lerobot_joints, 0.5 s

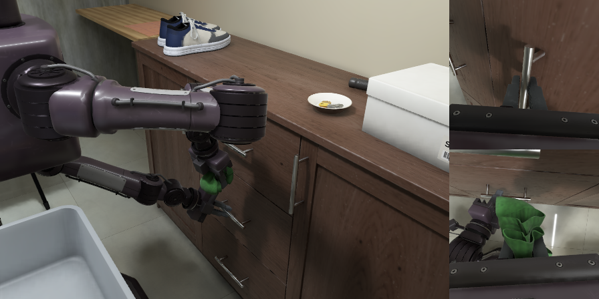R joints 88 39 -106 113 -65 -26 150, 470 -113 652, 34 6 -94, 17 -99 0, 18. L joints 2 -7 -28 63 15 -12 98, 558 -16 450, 80 -21 -56, 57 0 82, 13. Torso joints 514. Base. Camera -35 -880 1256, 49 72 -48, 82 -57 0
{"right_j1.pos": 88.1, "right_j2.pos": 39.4, "right_j3.pos": -106.2, "right_j4.pos": 113.3, "right_j5.pos": -64.5, "right_j6.pos": -26.0, "right_j7.pos": 150.2, "right_grip.pos": 16, "left_j1.pos": 2.5, "left_j2.pos": -7.3, "left_j3.pos": -27.9, "left_j4.pos": 62.8, "left_j5.pos": 14.8, "left_j6.pos": -11.5, "left_j7.pos": 98.4, "left_grip.pos": 12, "t1.pos": 514.0, "forward.pos": 0.0, "left.pos": 0.0, "turn_left.pos": 0.0}

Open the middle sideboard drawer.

{"right_j1.pos": 88.2, "right_j2.pos": 39.4, "right_j3.pos": -106.1, "right_j4.pos": 113.6, "right_j5.pos": -64.8, "right_j6.pos": -26.2, "right_j7.pos": 150.8, "right_grip.pos": 9, "left_j1.pos": -1.2, "left_j2.pos": -6.5, "left_j3.pos": -28.7, "left_j4.pos": 66.7, "left_j5.pos": 15.6, "left_j6.pos": -11.8, "left_j7.pos": 97.5, "left_grip.pos": 0, "t1.pos": 513.9, "forward.pos": 0.4, "left.pos": -0.1, "turn_left.pos": 0.0}
